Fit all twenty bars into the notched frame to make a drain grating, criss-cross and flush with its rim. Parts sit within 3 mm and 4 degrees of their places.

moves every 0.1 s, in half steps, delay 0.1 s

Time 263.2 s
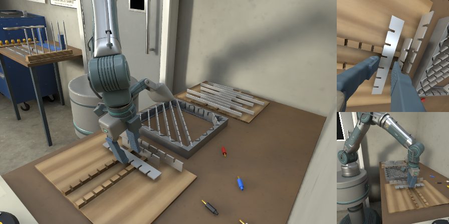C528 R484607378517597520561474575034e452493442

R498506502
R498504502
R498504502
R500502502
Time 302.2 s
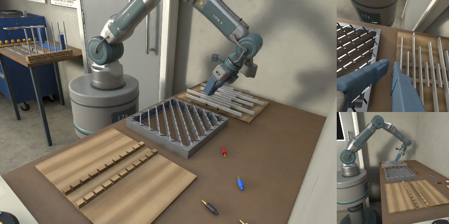C528 R552595470461584539571500570011e503497480

R514516535512484513500
R507520521507490507500
R501514510504494503500
hold
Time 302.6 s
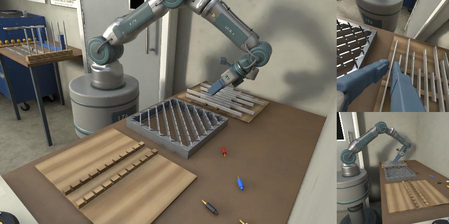C528 R555598476450577540563500578011e509504481

hold
R498498498
R498500498
R500508500500502500500
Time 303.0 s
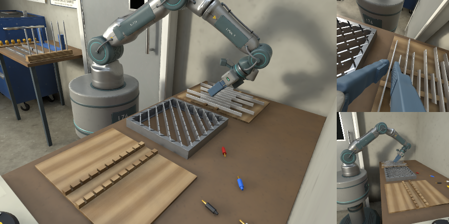C528 R556599476450577540562500578011e510505481

R502518500
R502524498
R502524498
R500522500500502498500
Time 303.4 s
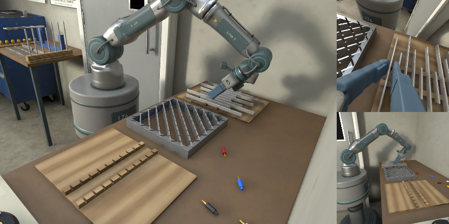C528 R556602476450577540563500578011e511507480

R498522500
R496520500
R496520498
R496514498
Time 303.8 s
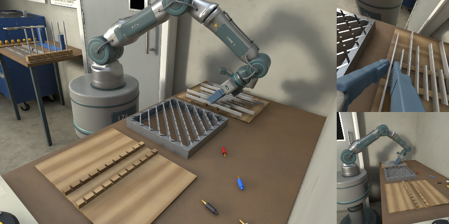C528 R557608476451577541563500577011e513509480

R496508497
R496502497
hold
hold
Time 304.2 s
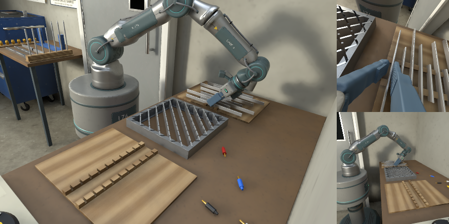C528 R556610475451577541563500577011e513510479

R496498498500500500489
hold
hold
hold
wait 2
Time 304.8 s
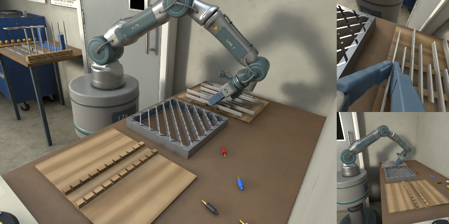C528 R556610475451577541564499577002e513510479

R496498498500498500500
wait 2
R496476498
R494456497
R485446490500492500500
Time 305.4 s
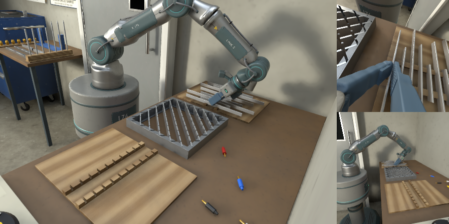C528 R556609475451577541563499577002e513510479

R472450481500486500500
R454458467502476500500
R438466455502468500500
R431476448502464500500
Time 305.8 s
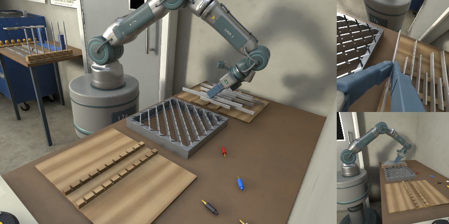C528 R551599471447577536555499584002e508503480

R429482446502464500500
R427488446500464500500
R429492446500462500500
R429494446502462500500
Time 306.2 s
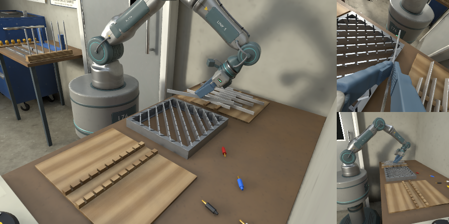C528 R536596460440577522531497595002e501496480

R429498446502462500500
R431506446500464500500
R438512451500466500500
R451522462502474500500
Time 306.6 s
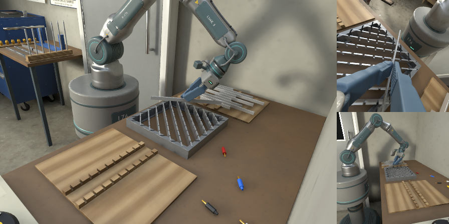C528 R521596449437577506504496600002e494490480

R469528476500484500500
R484520488500492502500
hold
hold
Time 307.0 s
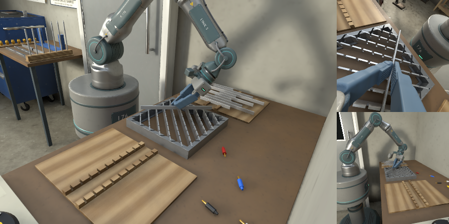C528 R514602443436576498490495599002e493489479

R498496502500500498500
hold
hold
R498498500
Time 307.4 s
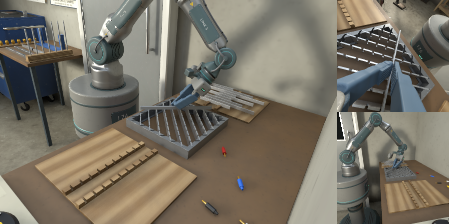C528 R514602443436577497490495599002e493489479

R500502500
R500506502500500498500
R502510504500502496500
R502508504
R500506500
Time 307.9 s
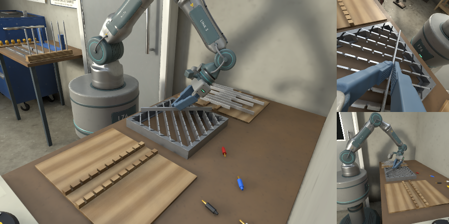C528 R514603443437578498491495599002e493489479

R498504500
R496504500
R496504500
R494504501
